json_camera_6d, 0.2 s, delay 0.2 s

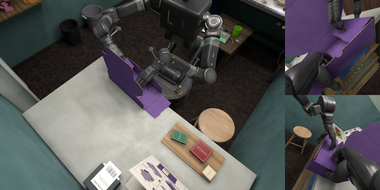R -135 -188 1112, 9 64 77, 65 55 -53, 43, tips 15 18 124, 20 76 125, 3 77 124, -12 76 122, -28 78 109. L 9 -79 1130, -10 55 83, 83 -41 37, 95, tips 15 6 125, 21 -101 125, 4 -106 123, -13 -96 122, -27 -97 106. Base. Camera 1804, 2 -50 -86
{"right": {"position": [-0.135, -0.188, 1.112], "rotation": [0.758, -0.543, 0.361, 0.646, 0.550, -0.530], "gripper": 0.043, "thumb": [0.015, 0.018, 0.124], "index": [0.020, 0.076, 0.125], "middle": [0.003, 0.077, 0.124], "ring": [-0.012, 0.076, 0.122], "little": [-0.028, 0.078, 0.109]}, "left": {"position": [0.009, -0.079, 1.130], "rotation": [-0.542, -0.726, 0.422, 0.835, -0.408, 0.370], "gripper": 0.095, "thumb": [0.015, 0.006, 0.125], "index": [0.021, -0.101, 0.125], "middle": [0.004, -0.106, 0.123], "ring": [-0.013, -0.096, 0.122], "little": [-0.027, -0.097, 0.106]}, "base": [0.000, 0.000, 0.000]}

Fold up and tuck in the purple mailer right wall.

{"right": {"position": [-0.136, -0.185, 1.113], "rotation": [0.772, -0.533, 0.345, 0.628, 0.557, -0.544], "gripper": 0.041, "thumb": [0.015, 0.019, 0.124], "index": [0.021, 0.075, 0.126], "middle": [0.004, 0.074, 0.127], "ring": [-0.012, 0.075, 0.122], "little": [-0.028, 0.078, 0.109]}, "left": {"position": [0.009, -0.071, 1.143], "rotation": [-0.538, -0.730, 0.420, 0.841, -0.432, 0.326], "gripper": 0.072, "thumb": [0.015, -0.001, 0.126], "index": [0.021, -0.095, 0.126], "middle": [0.004, -0.100, 0.125], "ring": [-0.013, -0.096, 0.122], "little": [-0.027, -0.097, 0.106]}, "base": [0.000, 0.000, 0.000]}
